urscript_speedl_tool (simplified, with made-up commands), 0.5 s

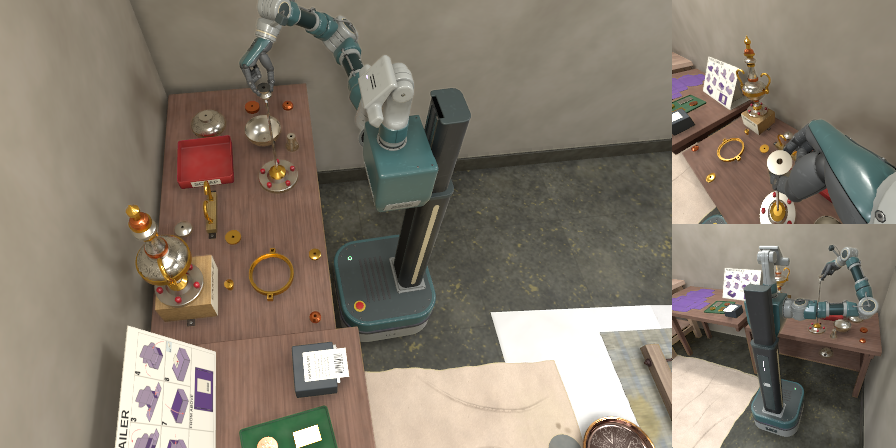R -208 1032 1075, 25 83 -50, -89 -1 -46, 12, tips 15 26 124, 15 62 125, 7 45 63, -10 43 56, -22 41 51. Base. Camera 2165, 0 86 52, 100 0 0

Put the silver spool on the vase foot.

speedl(in_tool([-0.006, 0.001, 0.020, 0.00, 0.00, 0.00]), a=5)
rq_move(255)
set_thumb([0.000, 0.000, 0.000])
set_index([0.000, 0.000, 0.000])
set_middle([0.000, 0.000, 0.000])
set_ring([0.000, 0.000, 0.000])
set_little([0.000, 0.000, 0.000])
set_base([0.000, 0.000, 0.000])
